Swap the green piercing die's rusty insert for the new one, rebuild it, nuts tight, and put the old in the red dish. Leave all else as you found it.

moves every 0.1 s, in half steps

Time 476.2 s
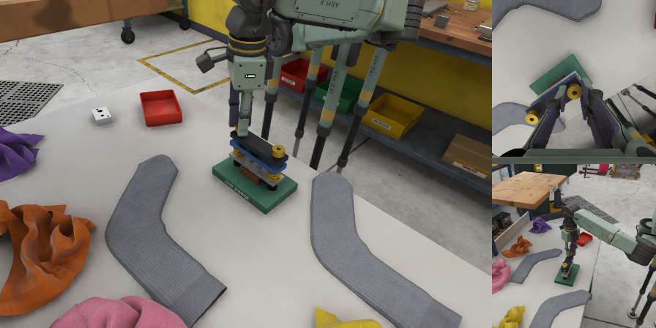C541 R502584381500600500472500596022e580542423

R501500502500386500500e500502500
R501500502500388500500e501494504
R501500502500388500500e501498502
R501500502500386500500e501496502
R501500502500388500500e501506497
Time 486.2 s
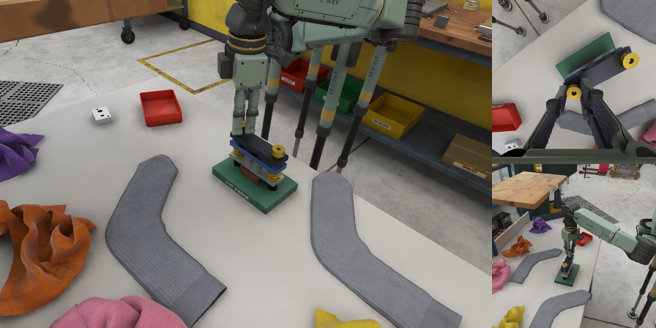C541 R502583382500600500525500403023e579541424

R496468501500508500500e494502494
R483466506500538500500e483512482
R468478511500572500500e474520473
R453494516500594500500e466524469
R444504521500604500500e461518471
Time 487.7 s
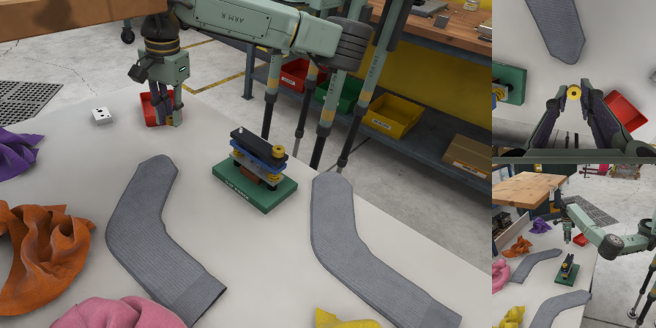C541 R462594397501600501417500556023e550551408

R448546520498608501500
R453548516499606503500
R462554513501602502500
R474554511500590500500
R487544506500556500500
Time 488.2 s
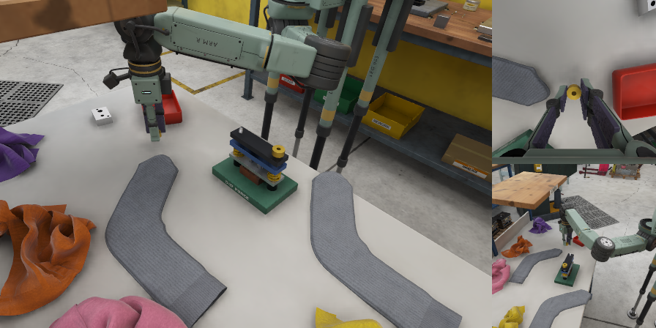C541 R452607401500600500489500599023e541560404

R496530501
R500514500
hold
R500500500
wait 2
R500504500
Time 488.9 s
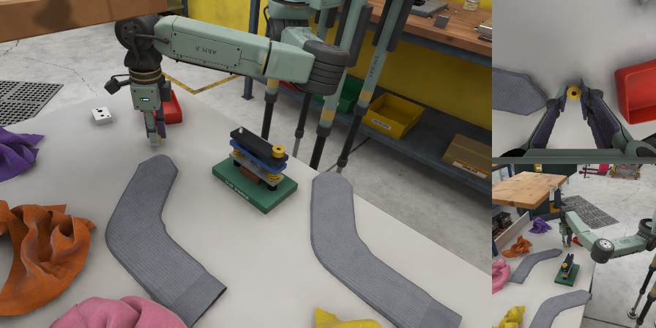C541 R452610401500600500493500600023e541562404

R500510500
R500512500
R500510500
R500500500
hold
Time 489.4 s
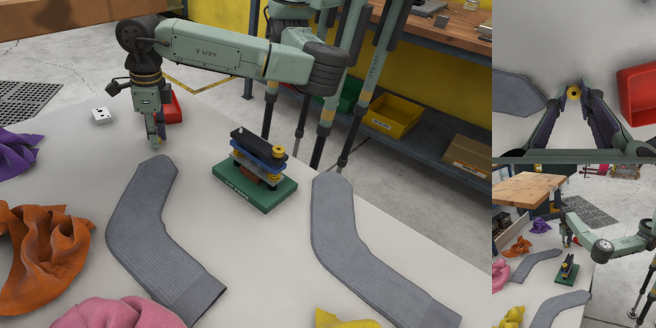C541 R452611401500600500492500600023e541563404

hold
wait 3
R501500502500500500513
hold
hold
hold
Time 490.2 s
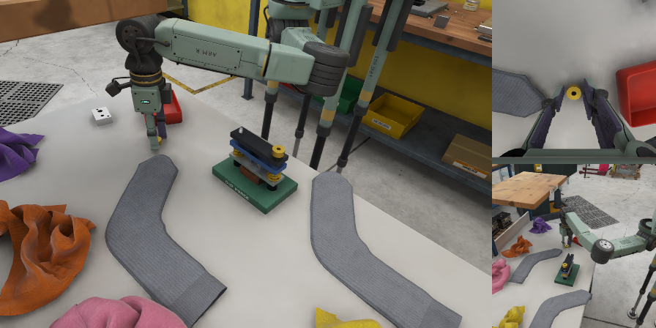C541 R452611401500600500492500600036e541563404

R500498500
R500482500
R500460500500502500500
R514436491500526500500e510450511
R532420483500556500510e524444515
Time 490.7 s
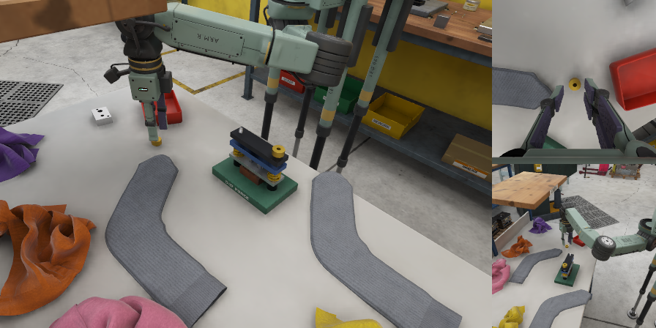C541 R454602400500600500504500600036e542558405

R556418471500576500500e544456517
R573426460500584500500e558458521
R586436454500584500500e564470521
R590444453500582500500e566470526
R591454452501580497500e563482525
